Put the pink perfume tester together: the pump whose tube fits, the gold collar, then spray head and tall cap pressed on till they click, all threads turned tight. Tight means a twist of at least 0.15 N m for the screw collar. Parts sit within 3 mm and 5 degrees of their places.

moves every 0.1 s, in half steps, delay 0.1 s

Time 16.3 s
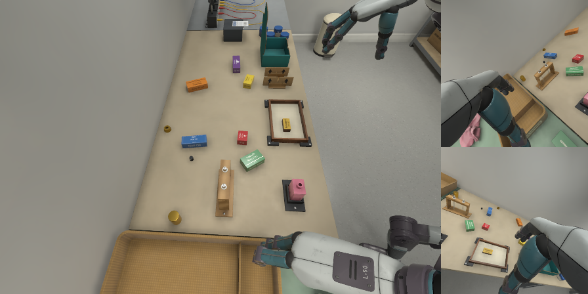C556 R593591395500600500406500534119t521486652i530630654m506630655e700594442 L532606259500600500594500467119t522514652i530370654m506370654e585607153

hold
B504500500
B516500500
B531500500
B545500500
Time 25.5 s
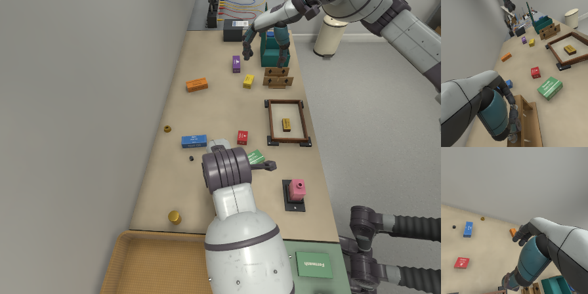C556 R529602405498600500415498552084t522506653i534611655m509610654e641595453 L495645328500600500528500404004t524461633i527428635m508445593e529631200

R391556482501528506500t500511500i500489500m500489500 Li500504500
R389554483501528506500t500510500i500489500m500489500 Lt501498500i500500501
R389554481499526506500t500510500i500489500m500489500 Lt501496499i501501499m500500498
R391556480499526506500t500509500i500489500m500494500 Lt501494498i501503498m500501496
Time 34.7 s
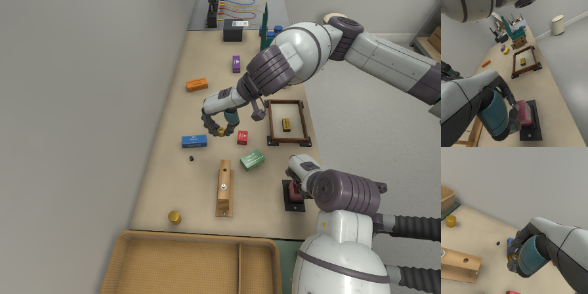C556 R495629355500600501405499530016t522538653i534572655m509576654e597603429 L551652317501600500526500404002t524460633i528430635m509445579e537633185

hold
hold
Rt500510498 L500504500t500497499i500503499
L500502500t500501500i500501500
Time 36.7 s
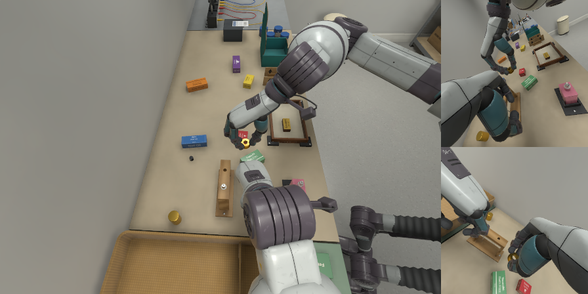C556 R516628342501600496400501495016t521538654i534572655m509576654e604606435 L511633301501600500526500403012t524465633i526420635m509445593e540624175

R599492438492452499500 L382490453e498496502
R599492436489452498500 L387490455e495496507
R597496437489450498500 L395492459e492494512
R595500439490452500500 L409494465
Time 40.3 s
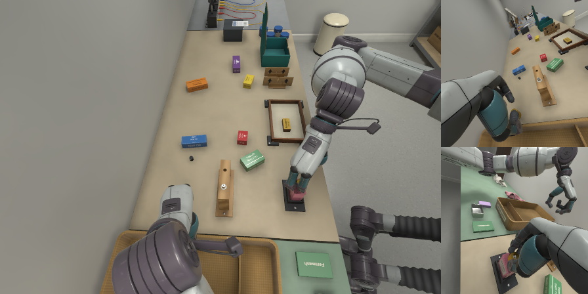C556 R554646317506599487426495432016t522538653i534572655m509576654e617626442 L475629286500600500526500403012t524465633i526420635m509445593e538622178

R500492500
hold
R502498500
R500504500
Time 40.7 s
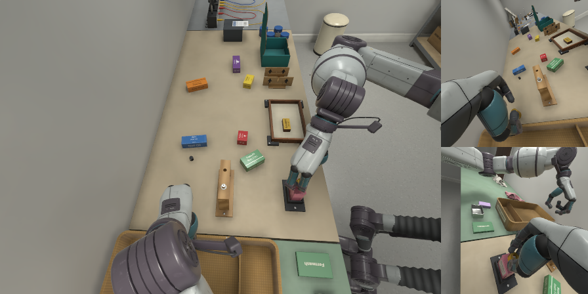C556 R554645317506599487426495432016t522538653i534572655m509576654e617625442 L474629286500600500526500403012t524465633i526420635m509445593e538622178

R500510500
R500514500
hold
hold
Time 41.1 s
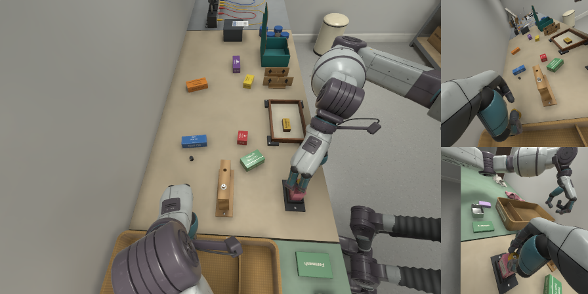C556 R554646317506599486426495432016t522538653i534572655m509576654e617626442 L474629286500600500526500403012t524465633i526420635m509445593e538621178

R500508500t500510498i498494498
hold
hold
R500500500
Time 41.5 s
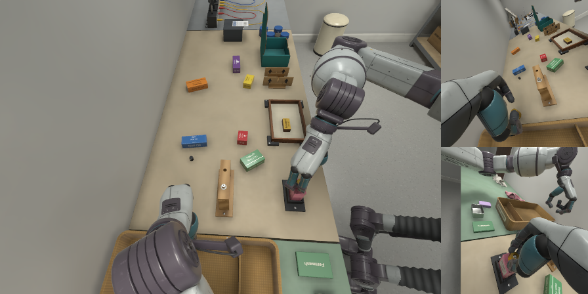C556 R554646317506599487426495432016t522538653i533572655m509576654e617626442 L474629286500600500526500403012t524465633i526420635m509445593e538622178

R500494502
R498492502
hold
R500500500
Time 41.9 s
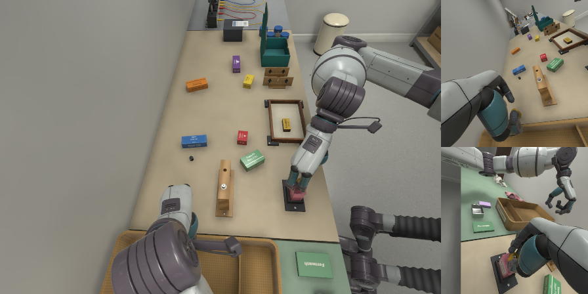C556 R554645318506599487426495432016t521537654i533572655m509576654e617626442 L474629286500600500526500403012t524465633i526420635m509445593e538622178

R500504500
R500510500
R500514500
hold
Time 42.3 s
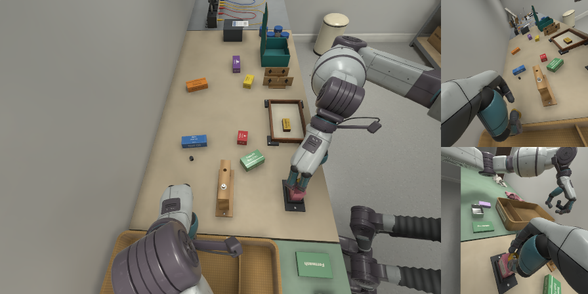C556 R554645318506599487426495432016t521537654i533572655m509576654e617626442 L474629286500600500526500403012t524465633i526420635m509445593e538621178

R500508500
hold
L500502500
hold
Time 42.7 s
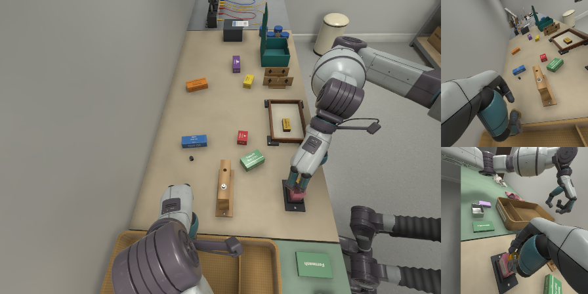C556 R554646318506599486426495432016t521538654i533572655m509576654e617626442 L474629286500600500526500403012t524465633i526420635m509445593e538622178

R500504500
R502504500502500502500
R502504498505500505500
R504502497508500509500
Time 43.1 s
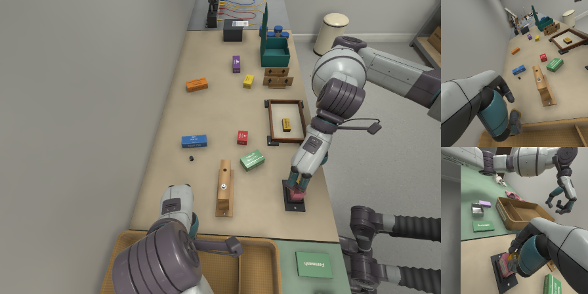C556 R554646318505599488426495432016t521538654i533572655m509576654e617626442 L475629286500600500526500403012t524465633i526420635m509445593e538622178

R506502497510500510500t499511497
R504504497510500512500e494486499
R504504497508500511500
R504504497507500507500
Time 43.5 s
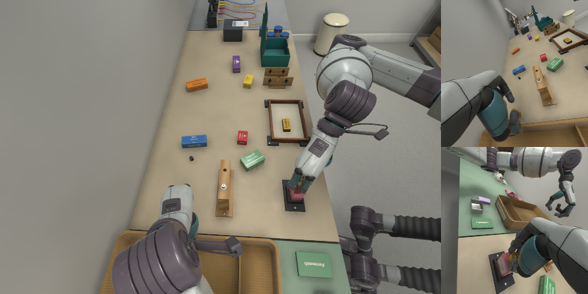C556 R555646317497600494427494432016t520538653i533572655m509577654e616624441 L475629286500600500526500403012t524465633i526420635m509445593e538622178

R502506500
R500508500
R500508500
R500510500t502510498i500495499m500493498
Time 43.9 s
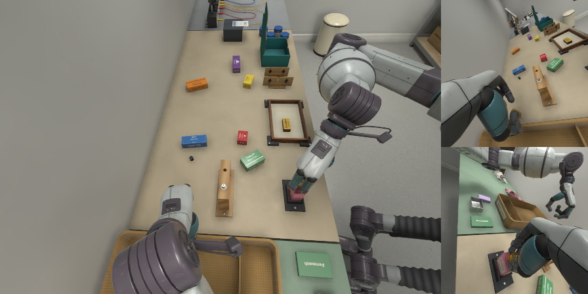C556 R555646317495600496427494432016t520538653i533572654m509577655e615623441 L475629286500600500526500403012t524465633i526420635m509445593e538622178

hold
hold
hold
hold
hold
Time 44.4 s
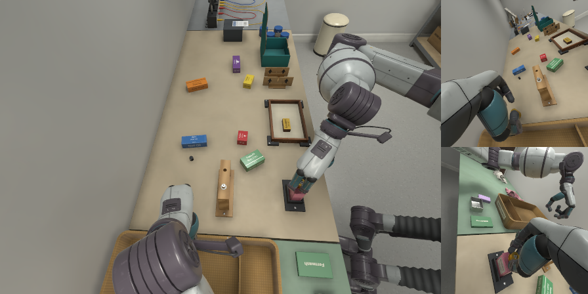C556 R555646317495600496427494432016t520538653i534571655m509577655e615623441 L475629286500600500526500403012t524465633i526420635m509445593e538622178

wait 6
Rt503510498m500493497
hold
hold
R500504500
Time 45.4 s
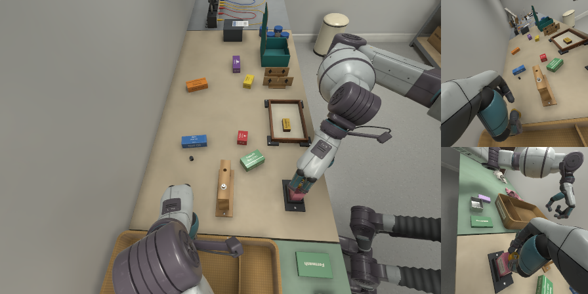C556 R555646317495600496427494432016t521538653i534571655m510577655e615623441 L475629286500600500526500403012t524465633i526420635m509445593e538622178

R500498500
R502496500505500503500
R502494498509500507500
R503494495512500508500
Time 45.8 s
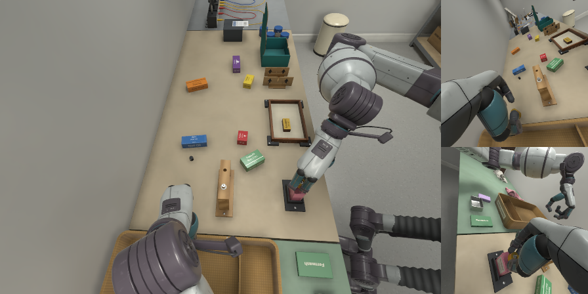C556 R555645318493600499427494432016t522537654i534572655m510576654e614623441 L474629286500600500526500403012t524465633i526420635m509445593e538622178

R503496495512500508500
hold
hold
hold
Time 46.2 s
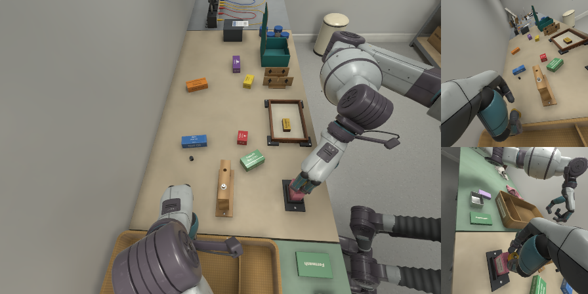C556 R555645317489599505427495432016t522537654i534572655m510576654e611620439 L475629286500600500526500403012t524465633i526420635m509445593e538622178

hold
hold
R498502500498500498500
R496502501493500497500
R496502503493500495500
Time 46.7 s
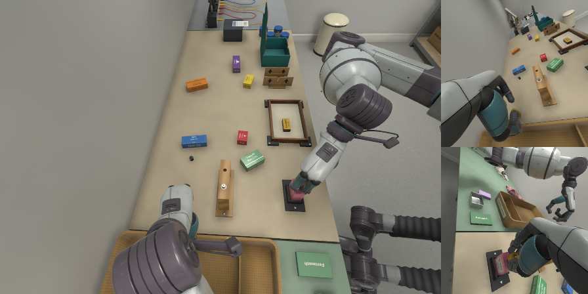C556 R555645317490599504427495432016t522537654i534572655m510576654e612620439 L475629286500600500526500403012t524465633i526420635m509445593e538622178

R498504502493500497500
hold
R500502500
hold
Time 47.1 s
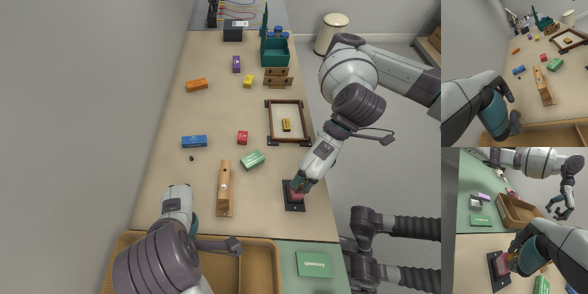C556 R555645317491600500427494432016t522537654i534572655m510576654e614622440 L475629286500600500526500403012t524465633i526420635m509445593e538622178

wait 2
R500502500
R502504498
R502504498
R500506500
R500508500
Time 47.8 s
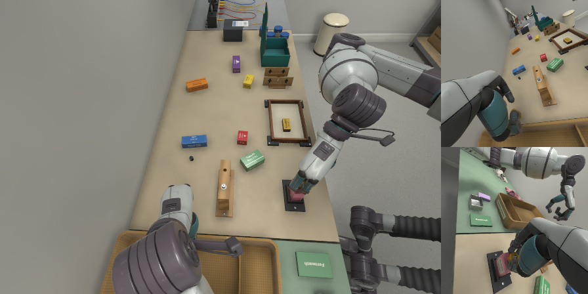C556 R555646317491600500427494432016t522537654i534572655m510576654e613622440 L475629286500600500526500403012t524465633i526420635m509445593e538622178

R500510500
hold
hold
R498502502
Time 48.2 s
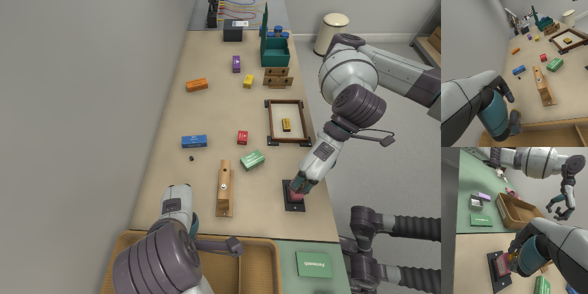C556 R555646317491600500427494432016t522538654i534571655m510576654e613623440 L475629286500600500526500403012t524465633i526420635m509445593e538622178

R498496502
R500496502
hold
R502500500
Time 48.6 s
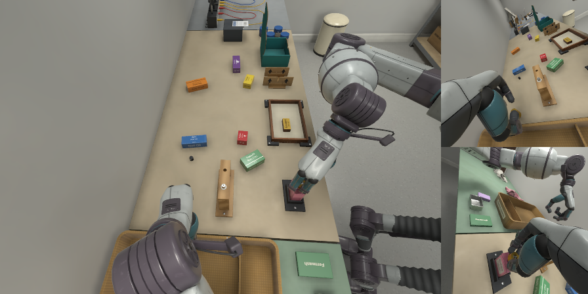C556 R555645317492600500427494432016t522537654i534571655m510576654e613622440 L474629286500600500526500403012t524465633i526420635m509445593e538622178

R500502500
R500502500
hold
hold
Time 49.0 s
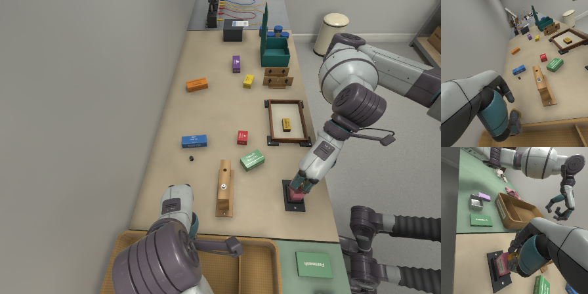C556 R555646317491600500427494432016t522537654i534571655m510576654e614622440 L475629286500600500526500403012t524465633i526420635m509445593e538622178

hold
hold
R500502500
R502504500
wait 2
R498500500
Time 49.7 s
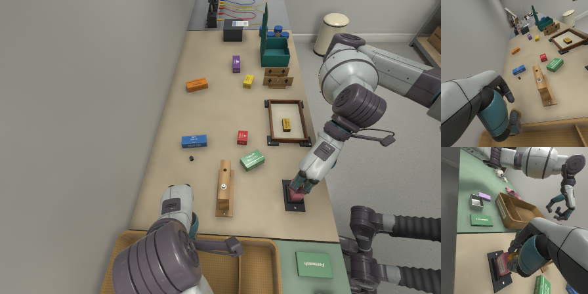C556 R555646317491600500427494432016t522537654i534571655m510576654e614623440 L475629286500600500526500403012t524465633i526420635m509445593e538622178

hold
R498502500
R498504500
R500504500
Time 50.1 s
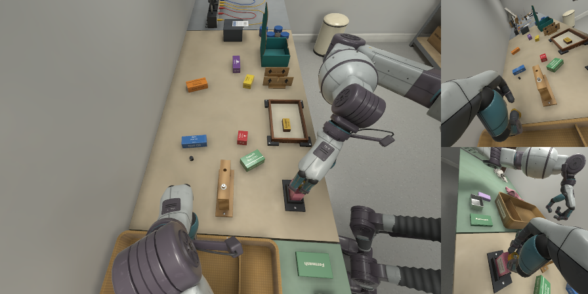C556 R555646317492600500427494432016t522537654i534571655m510576654e614623440 L475629286500600500526500403012t524465633i526420635m509445593e538622178

hold
hold
hold
R498502500500520498500
R498506500500542498500t500511497m499495498
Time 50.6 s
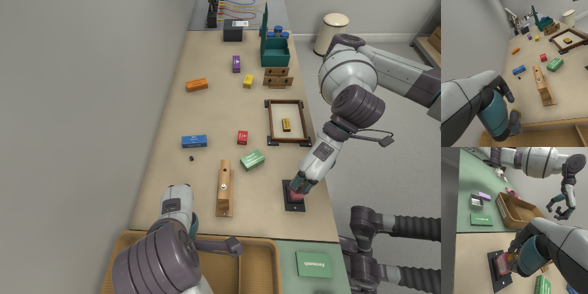C556 R555647317491600500427494432016t522537654i534571655m510576654e614623440 L475629286500600500526500403012t524465633i526420635m509445593e538622178

R500506498499564496500e454504469
R500504498501582496500
R498504498502596498500
R498504498502602500500
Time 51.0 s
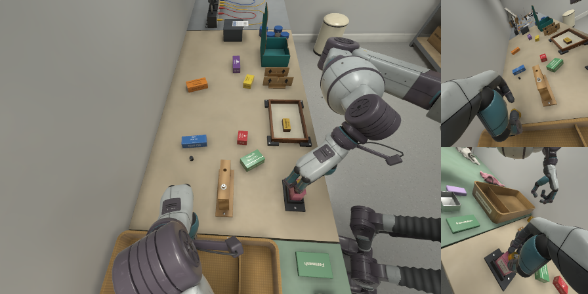C556 R555647317495600502405496470016t521538653i534572655m509577654e605623434 L475629286500600500526500403012t524465633i526420635m509445593e538622178

R498504498502594500500e401470408
R500504498504576499500e425420432
R500504500504560499500e451374450
R500504502504554497500e468358455
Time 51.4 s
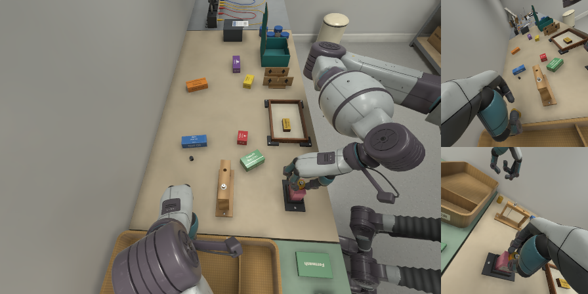C556 R554648317497600503406496535016t521538653i534571655m509577654e586614418 L474630286500600500526500403012t524465633i526420635m509445593e538622178

R500504502504556497500e473366448
R500504502502570498500e472366430
R501504504502586498500e474376421
R499504504502600498500e477396417
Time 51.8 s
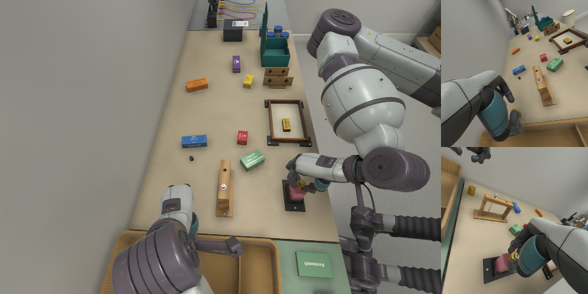C556 R554648317499600505431496572016t521538653i534572655m509577654e580585407 L475629286500600500526500403012t524465633i526420635m509445593e538622178

R499504504502608498500e479430425
R501504504502614498500e480468443
R501504504502614498500e484494468
R501506504500614498500e492508491
